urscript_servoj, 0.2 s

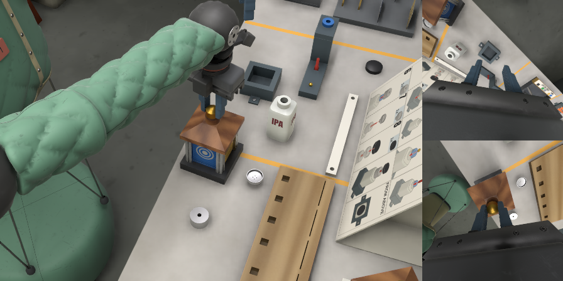R joints 123 33 -111 116 -66 77 1, 643 -45 966, 0 0 -100, 96 -28 0, 24. L joints 114 50 -92 117 -70 97 -86, 643 185 1043, 1 0 -100, -44 90 0, 46. Torso joints 481. Camera 886 -811 1873, -19 59 -78, 95 31 0
servoj([2.1504, 0.5791, -1.9438, 2.0273, -1.1584, 1.3439, 0.0216]) # right
rq_move(200) # right
servoj([1.9864, 0.8671, -1.6093, 2.0448, -1.2176, 1.6875, -1.4977]) # left
rq_move(149) # left
set_torso([0.481])

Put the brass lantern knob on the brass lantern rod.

servoj([2.2008, 0.5631, -2.0033, 2.0321, -1.1334, 1.2968, 0.4511]) # right
rq_move(255) # right
